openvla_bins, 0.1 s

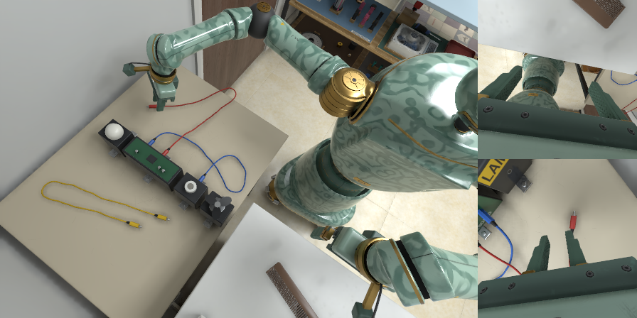R -254 -177 809, -35 44 83, -40 -87 29, 27. L 209 191 527, -5 25 97, -80 -58 11, 110. Base. Camera 775, 11 -37 -92

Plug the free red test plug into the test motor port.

125 121 132 127 130 135 63 128 128 128 128 128 128 255 128 128 128
